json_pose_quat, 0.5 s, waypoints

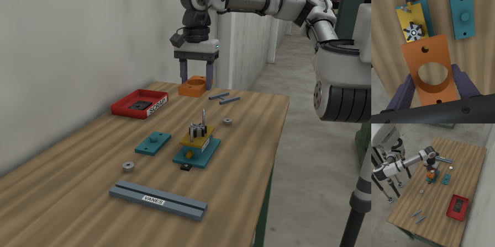R 600 -77 1055, 0 0 -100, 100 0 0, 60. Base. Camera 321 667 1316, 35 -83 -43, -92 -38 -2
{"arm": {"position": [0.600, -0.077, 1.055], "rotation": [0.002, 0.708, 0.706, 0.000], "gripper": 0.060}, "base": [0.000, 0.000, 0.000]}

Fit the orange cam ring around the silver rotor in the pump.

{"arm": {"position": [0.570, -0.007, 1.029], "rotation": [0.001, 0.707, 0.707, 0.000], "gripper": 0.050}}
